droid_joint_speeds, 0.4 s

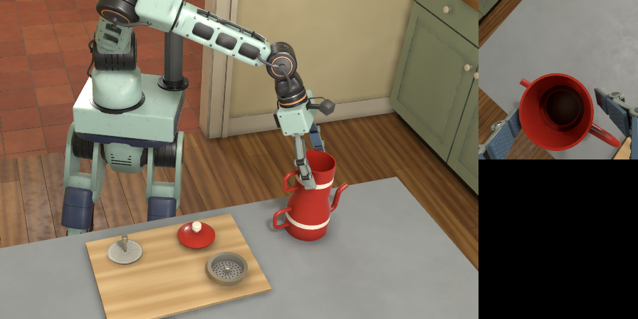R joints -12 44 69 98 -52 47 -161, 311 531 181, 9 39 -92, 98 -22 0, 108. Torso joints 369. Camera 1542 387 1094, -80 -2 -59, -8 99 7

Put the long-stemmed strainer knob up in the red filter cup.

[0.05, -0.05, 0.10, -0.08, 0.10, 0.13, -0.08, 0.21, 0.000]
